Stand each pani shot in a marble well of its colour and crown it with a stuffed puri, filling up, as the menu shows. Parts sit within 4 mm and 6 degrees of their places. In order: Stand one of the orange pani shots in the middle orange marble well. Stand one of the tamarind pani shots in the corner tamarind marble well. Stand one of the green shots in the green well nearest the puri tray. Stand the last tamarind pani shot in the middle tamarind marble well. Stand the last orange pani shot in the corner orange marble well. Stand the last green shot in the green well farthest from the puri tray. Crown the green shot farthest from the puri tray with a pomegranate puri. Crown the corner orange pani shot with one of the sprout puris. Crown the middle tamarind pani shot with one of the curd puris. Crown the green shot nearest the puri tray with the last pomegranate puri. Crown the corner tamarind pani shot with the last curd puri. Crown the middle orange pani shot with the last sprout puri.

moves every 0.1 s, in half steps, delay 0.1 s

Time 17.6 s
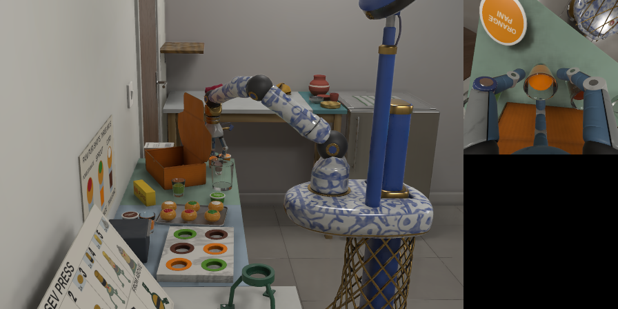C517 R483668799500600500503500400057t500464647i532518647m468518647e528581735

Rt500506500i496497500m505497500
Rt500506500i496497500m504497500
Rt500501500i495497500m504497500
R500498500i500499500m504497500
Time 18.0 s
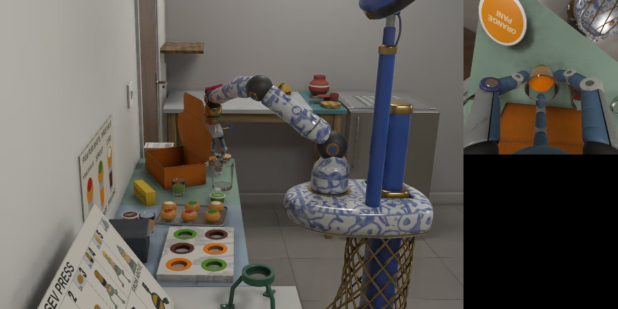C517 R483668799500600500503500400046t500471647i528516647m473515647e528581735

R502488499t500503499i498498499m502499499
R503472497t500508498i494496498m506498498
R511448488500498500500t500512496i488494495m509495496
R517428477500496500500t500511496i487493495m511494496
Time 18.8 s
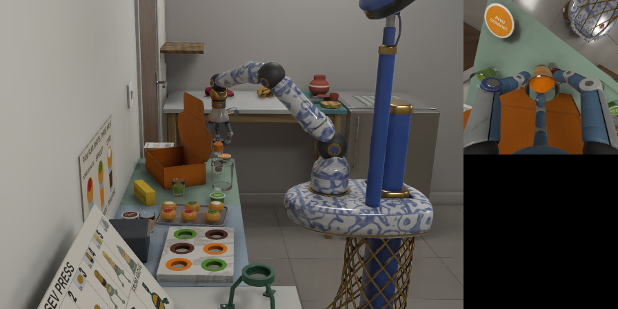C517 R490648788499600501509501400043t500473646i527516647m475515646e538568727

R534458410499490498500e568450450
R533464403499490498500e574454454
R530470400499492498500e576460463
R527474400499492498500
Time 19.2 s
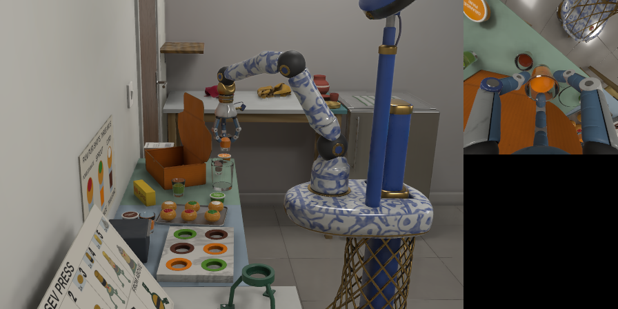C517 R497639768499600501516501401043t500472646i527516647m475515646e553557715

R523480398499494498500
R521484395497494497500
R515486395499494498500
R509490394499496498500
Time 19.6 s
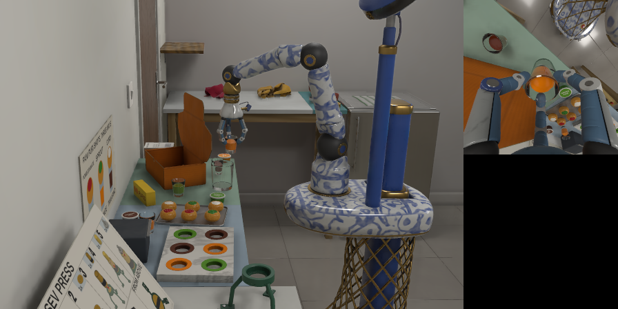C517 R502634745500600500521500402043t500472646i527516647m475515646e571549712

R504496394499498498500
R500498392499498498500
R498500393
R496502395
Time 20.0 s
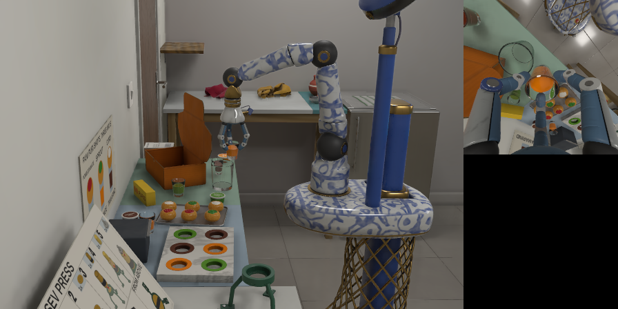C517 R502634722500600501523501403043t500473646i527516647m475515646e580547714

R494502395e493504467
R491504394497502500500
R491506394498504501500
R491506394
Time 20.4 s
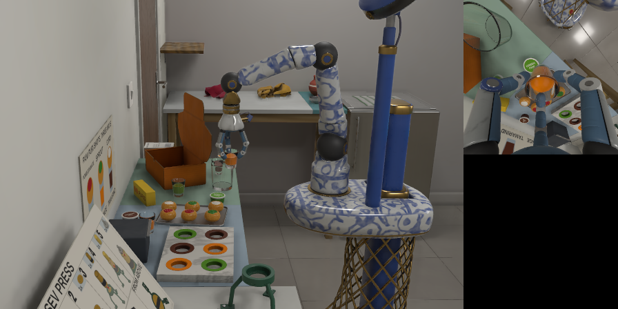C517 R501635698500600500522500402043t500473646i527516647m475515646e579548707

R488504394500502500500
R488506394499504498500
R489508396497506500500e483520441
R491508397e485524439
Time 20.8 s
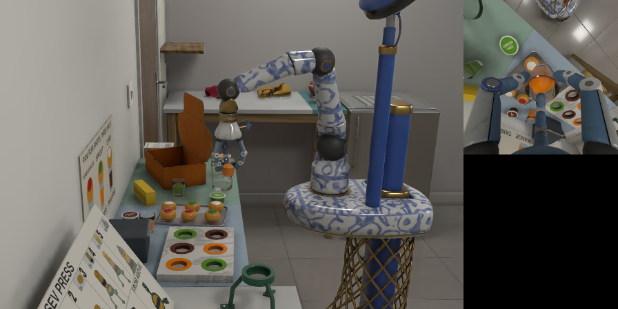C517 R499636674501600501519501402043t500473646i527516647m475515646e575551696

R489508396498504501500
R487510395498506501500
R487510395498506501500
R489510396498506501500
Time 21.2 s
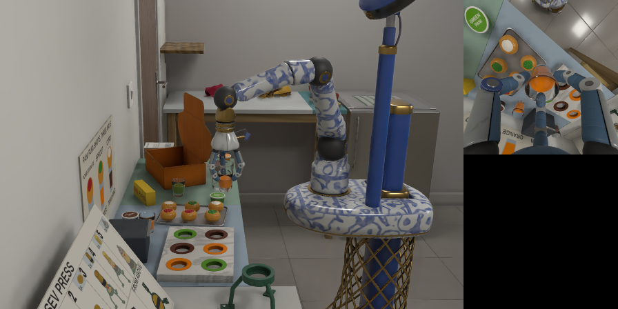C517 R496639651500600501515501401043t500473646i527516647m475515646e571557682

R488514397498506501500e478546440
R488516397497506500500e475554440
R488518397497506500500
R486522401498506501500m512494495
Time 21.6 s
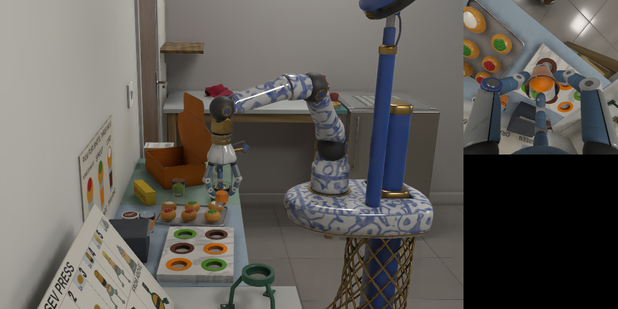C517 R494642631500600501511501401043t500473646i527516647m475515646e565568669

R486526401498506501500
R487532403498506501500
R488540415498506501500
R489546433497506500500
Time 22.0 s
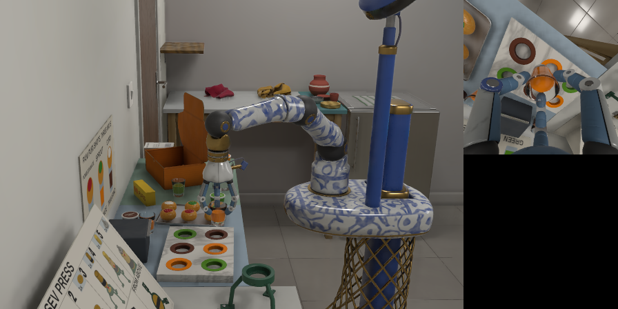C517 R492649606500600501506501400042t500472646i527516647m476515646e556584658

R492540457
R494528481
R496512493498500501500
hold
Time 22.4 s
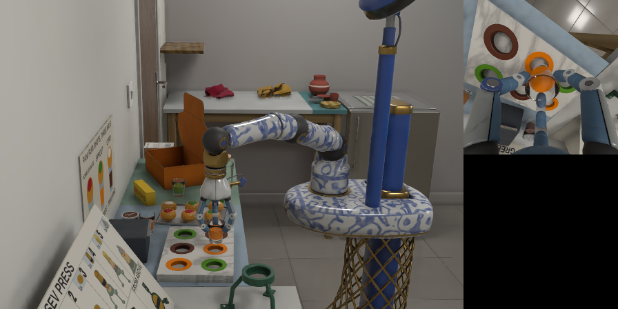C517 R490657598500600500504500400042t500472646i527516647m476515646e549598654

hold
hold
hold
hold
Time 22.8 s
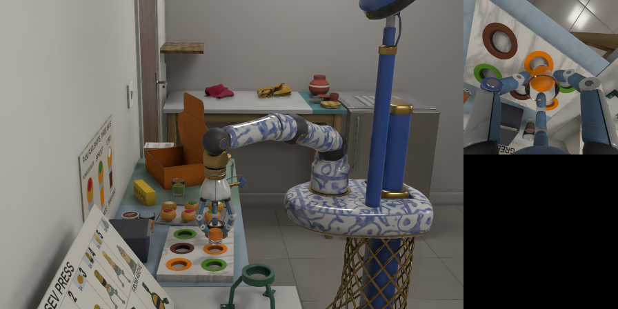C517 R490657598500600500504500400042t500472646i527516647m476515646e549599654

hold
hold
R500498503
hold
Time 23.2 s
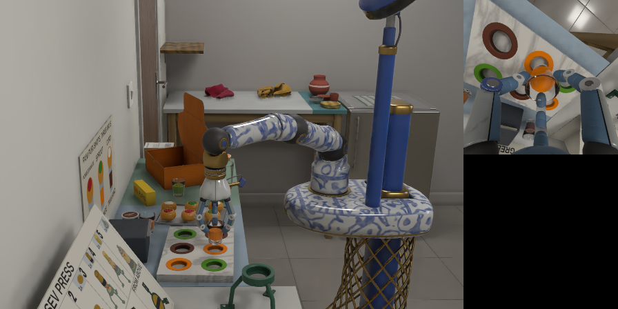C517 R490657598500600500504500400042t500472646i527516647m476515646e549599654

hold
Rm510493496
hold
hold
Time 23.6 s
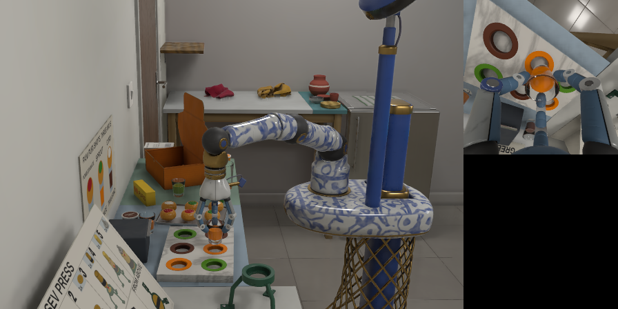C517 R490657598500600500504500400042t500472646i527516647m475515646e549598654

R500506503
R500514506
R499518508
R499520508
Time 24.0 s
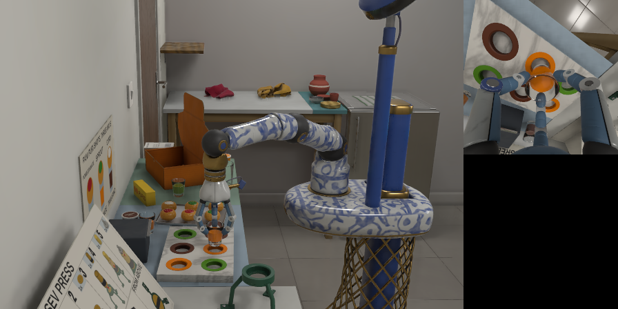C517 R490659599500600500504500400042t500472646i527516647m475515646e550598654

R501524504
R501526502
R500522500
R500514500t500506498i491494497m507496497
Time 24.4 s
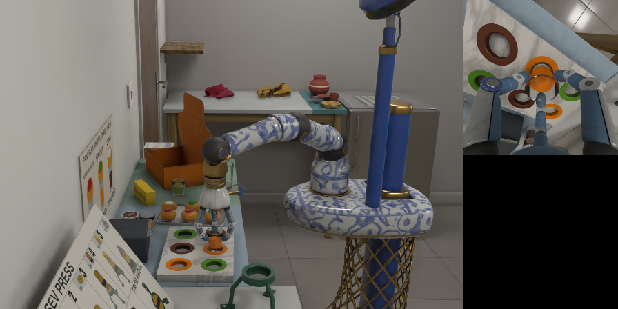C517 R490665600500600500504500400042t500472647i527516647m475515646e551597653

R500508500t500502499i497498499m502499499
Rt500499500i501500500m499500500
R500502500t500499500i501501500m499501500
R500504500t500498500i502501500m499501500
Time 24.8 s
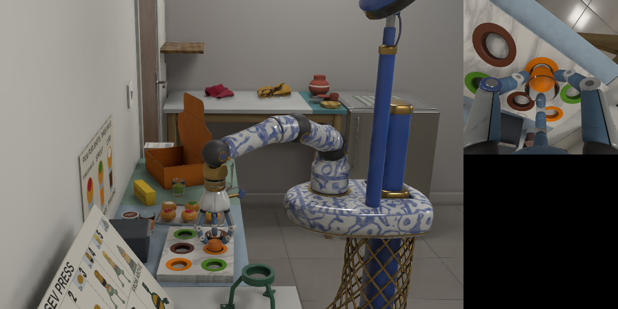C517 R490666600500600500504500400045t500471647i528516647m474515646e551597653

Rt500498500i502501500m498501500
Rt500493500i505503500m495503500
Rt500488500i509505500m491505500
Rt500490500i506504500
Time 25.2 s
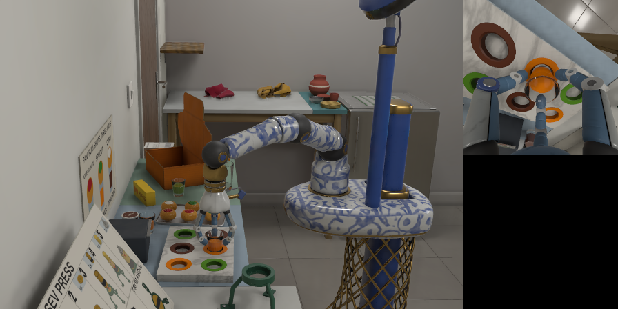C517 R490667600500600500504500400053t500466647i531518647m471517646e551598653

R500496500
R501482502i501500500
R500460503
R501432510m499500500
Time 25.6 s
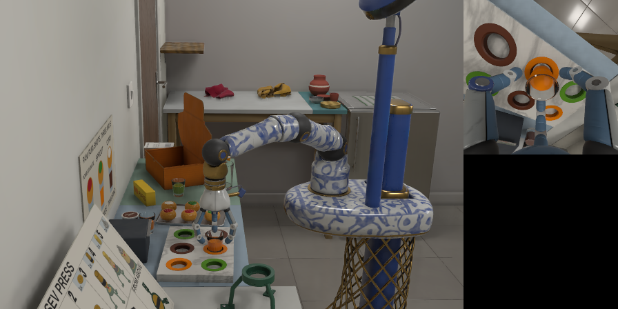C517 R490664600500600500504500400067t500458647i536521647m464521646e551597653

R501412520500498500500e506468513
R504412541500496500500e518448518
R505428564500494500500
R506456587500494500500
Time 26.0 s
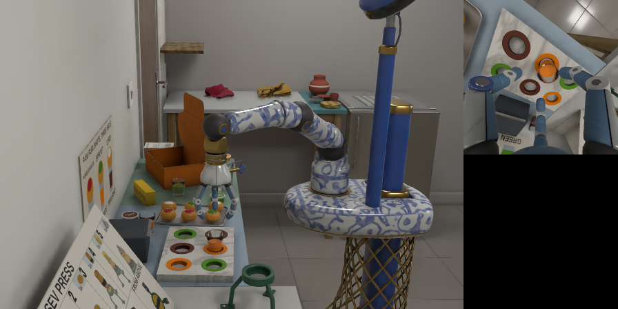C517 R490647606500600499506499400068t500458647i536521647m464521646e553589657

R510486600502492499500
R512500609502492499500
R513500607503492500500e538438547
R515500606503492500500e535448547
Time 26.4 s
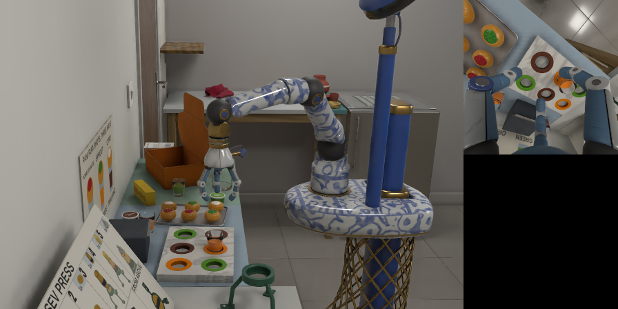C517 R492643628500600499511499401068t500458647i536521647m464521646e562571667

R516500608503492500500e529452552
R516500608502492499500e526456554
R515500606502494499500
R513500607503494500500
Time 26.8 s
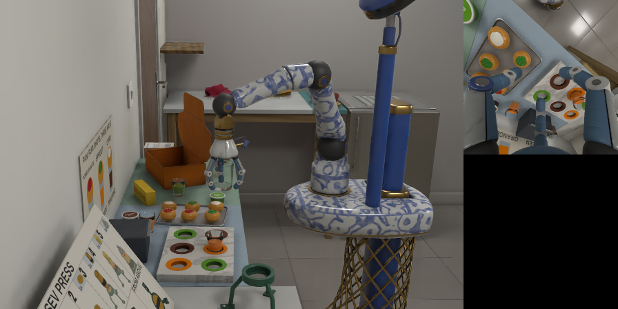C517 R496643652500600499518499402068t500458647i536521647m464521646e569560679

R510500607
R509500608502498499500
R509500606502496499500
R508500607e514484544
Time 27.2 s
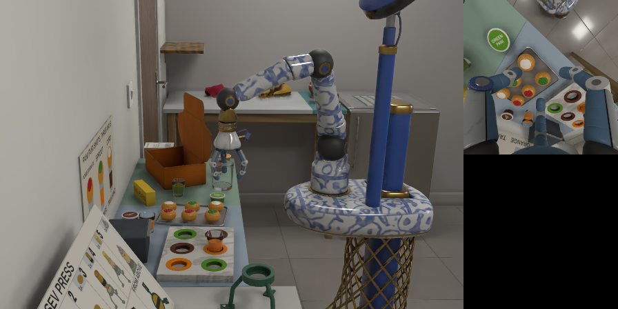C517 R498643673500600499520499402068t500458647i536521647m464521646e573553692

R508500607e513488539
R511500604e511488541
R512500606e511488541
R515500606502502499500e513490539
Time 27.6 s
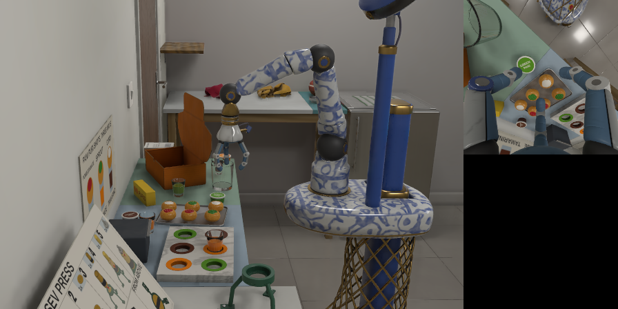C517 R501643699500600499522499402068t500458647i536521647m464521646e576549702

R519500605502504499500e513492536
R521500604e513494534
R522498602501504502500e512496529
R521500604503506500500e505498522
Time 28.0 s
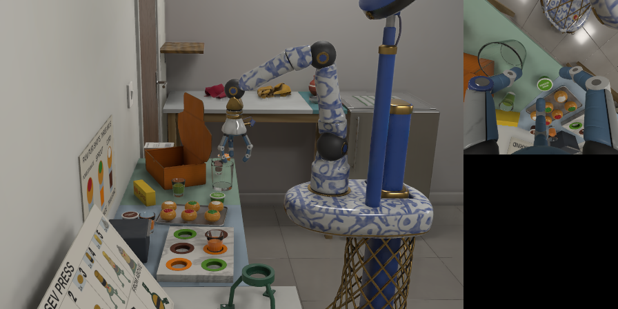C517 R505643723500600499519499402068t500458647i536521647m464521646e578548711

R516500605502506499500e492500512
R508500604502506499500e472506498
R497500603503508500500e450512488
R480504602503508500500
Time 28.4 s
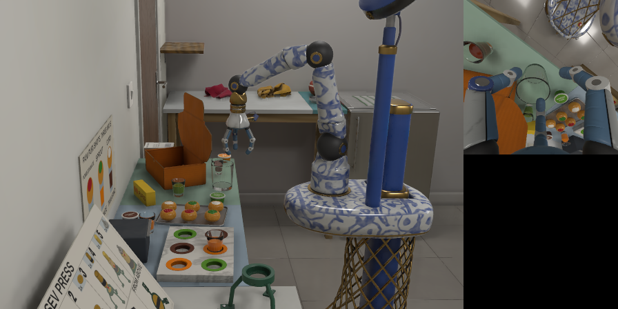C517 R508643746500600499515499401068t500458647i536521647m464521646e576548714

R463508598501508502500
R449518591501508502500
R441528582503510500500
R438542572503508500500
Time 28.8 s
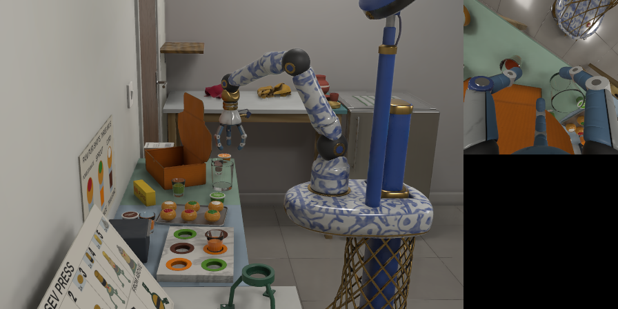C517 R499646767500600500508499400068t500458647i536521647m464521646e557555713

R443552560501506502500
R462550538500506503500e445542521
R479538515
R491520502
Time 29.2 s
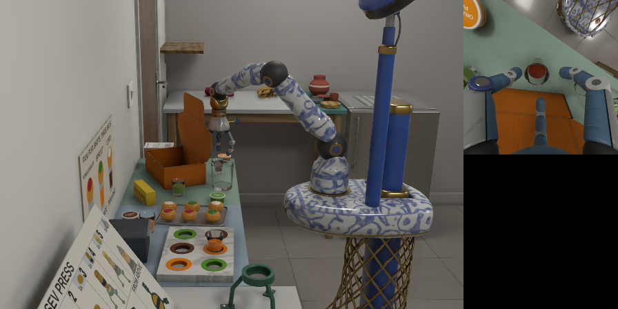C517 R489657779501600499503499400068t500458647i536521647m464521646e539566720

hold
hold
hold
hold
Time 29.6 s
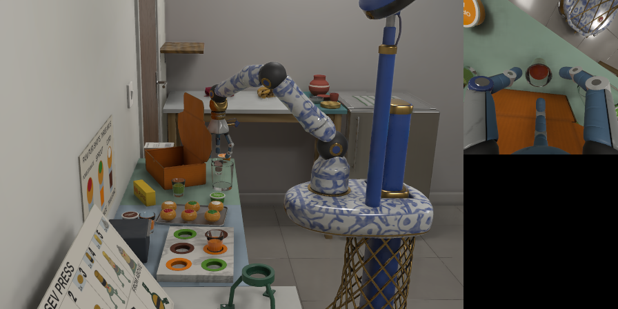C517 R489658779500600500503500400068t500458647i536521647m464521646e538567720

R498512501
R497524505
R497532505
R498532504t500503500i497499500m502499500
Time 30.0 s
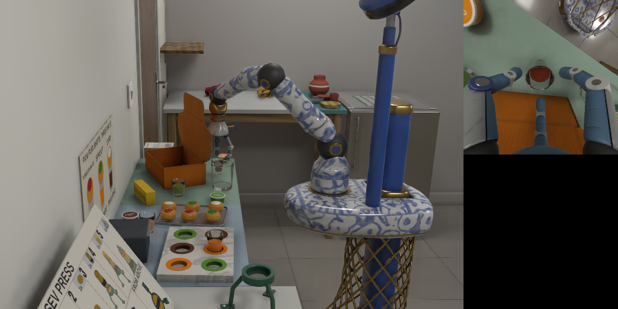C517 R488662779500600500503500400068t500458647i536521647m464521646e537568721

R500526500t500505500i495498500m504498500
R500520500t500505500
R500514500t500505500i495497500m504498500
Rt500505500i495497500m504498500
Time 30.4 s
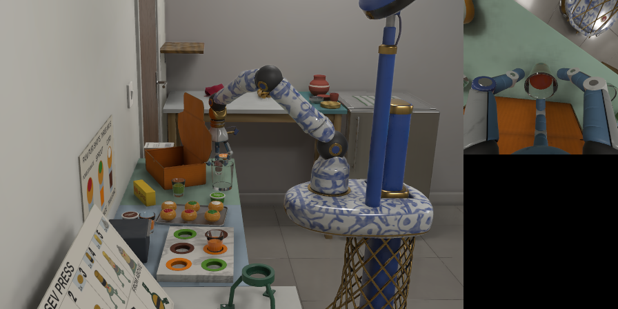C517 R488668780500600500503500400059t500463647i532519647m467519646e535570722

R500502500t500505500i495497500m504498500
Rt500505500i495497500m504498500
Rt500505500i495497500m504498500
Rt500505500i495497500m504498500
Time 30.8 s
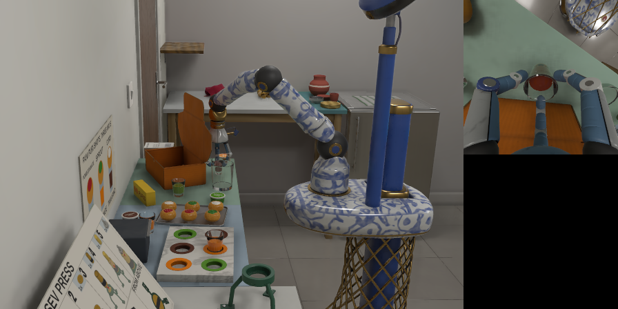C517 R488668780500600500503500400048t500468647i527516647m471517646e534571722

R500496500t500500499i500499499m504498500
R500486500t500502499i498498499m501499500
R502472499t500506498i493495497m505497498
R509450495t500510498i488493496m508495497e519482486
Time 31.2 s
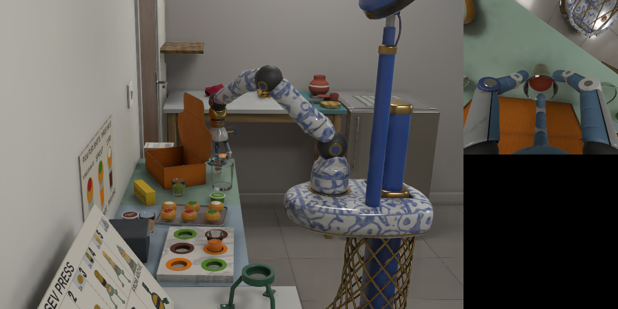C517 R488666780500600500503500400046t500469647i527515647m473516647e535570722

R516428488500498500500t500511497i487492495m511494496
R530416474500496500500
R545418464499494498500
R556426452500494497500
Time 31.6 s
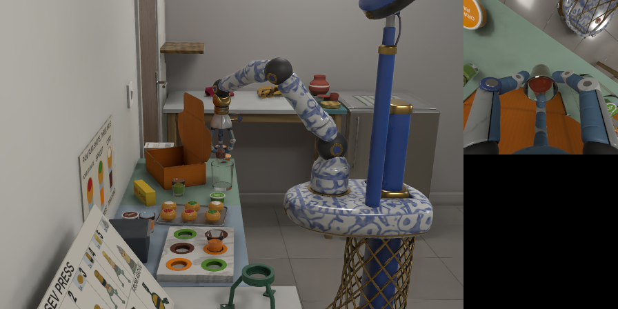C517 R493650776499600500505500400043t500471647i525515647m474516646e543563718

R560438441500494497500m510493496e593450473
R558450429499492498500e602454481
R553460420499492498500e611458500
R538470409499492498500
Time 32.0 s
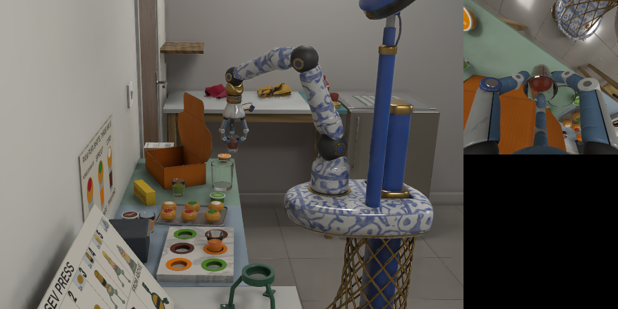C517 R505637762499600500511501401043t500471647i525515647m474515646e564552713

R519478402499492498500
R498486396499494498500
R485492394499494498500
R479496396499494498500
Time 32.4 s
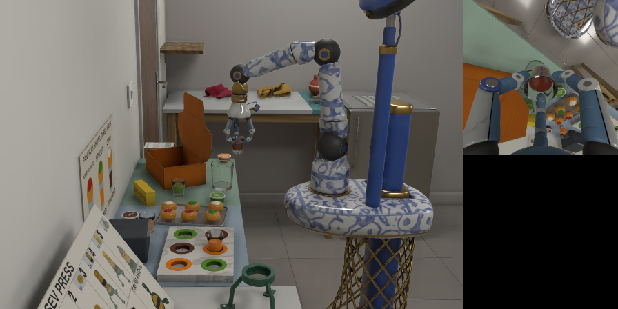C517 R508633740499600501516501401043t500471647i525515647m474515646e583546719

R477498396499496498500
R477498396
R478500395497498500500
R481500395
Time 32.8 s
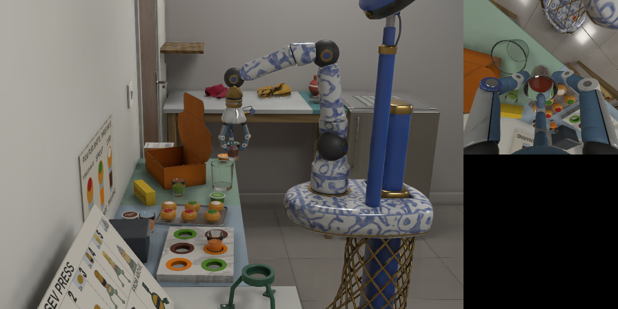C517 R503633717500600501518501402043t500471647i525515647m474515646e582547715

R485498397
R488498397e488508455
R489500396
R491500394500502500500
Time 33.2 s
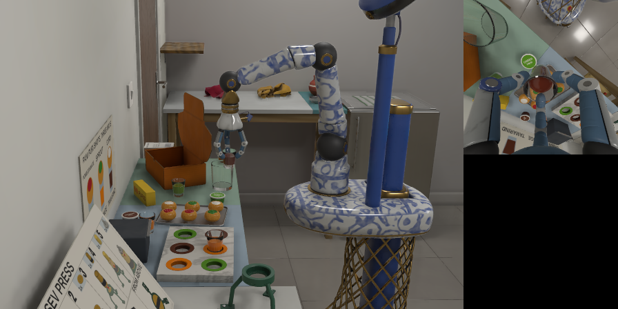C517 R500633694500600500519500402043t500471647i525515647m474515646e578548706

R488498397500504500500
R486498398498504501500
R485498397498504501500
R482498397498506501500
